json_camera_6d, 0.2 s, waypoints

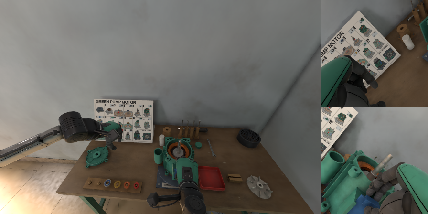R 82 261 497, 6 50 87, 9 -87 49, 14, tips 14 31 125, 24 61 126, 6 59 125, -10 43 56, -22 42 51. L -185 154 500, 1 82 57, -25 56 -79, 13, tips 15 -27 124, 15 -67 125, 7 -44 74, -10 -40 66, -21 -40 59. Base. Camera 690, 0 -82 -57
{"right": {"position": [0.082, 0.261, 0.497], "rotation": [-0.995, -0.045, 0.094, 0.086, -0.867, 0.491], "gripper": 0.014, "thumb": [0.014, 0.031, 0.125], "index": [0.024, 0.061, 0.126], "middle": [0.006, 0.059, 0.125], "ring": [-0.010, 0.043, 0.056], "little": [-0.022, 0.042, 0.051]}, "left": {"position": [-0.185, 0.154, 0.500], "rotation": [0.968, 0.133, -0.211, -0.249, 0.559, -0.791], "gripper": 0.013, "thumb": [0.015, -0.027, 0.124], "index": [0.015, -0.067, 0.125], "middle": [0.007, -0.044, 0.074], "ring": [-0.010, -0.040, 0.066], "little": [-0.021, -0.040, 0.059]}, "base": [0.000, 0.000, 0.000]}

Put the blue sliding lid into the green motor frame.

{"right": {"position": [0.082, 0.261, 0.498], "rotation": [-0.994, -0.045, 0.095, 0.087, -0.866, 0.493], "gripper": 0.018, "thumb": [0.014, 0.031, 0.125], "index": [0.024, 0.062, 0.126], "middle": [0.006, 0.066, 0.127], "ring": [-0.011, 0.044, 0.055], "little": [-0.022, 0.042, 0.051]}, "left": {"position": [-0.184, 0.154, 0.500], "rotation": [0.968, 0.133, -0.211, -0.249, 0.559, -0.791], "gripper": 0.014, "thumb": [0.015, -0.027, 0.124], "index": [0.015, -0.067, 0.125], "middle": [0.007, -0.043, 0.074], "ring": [-0.010, -0.040, 0.066], "little": [-0.021, -0.040, 0.059]}, "base": [0.000, 0.000, 0.001]}
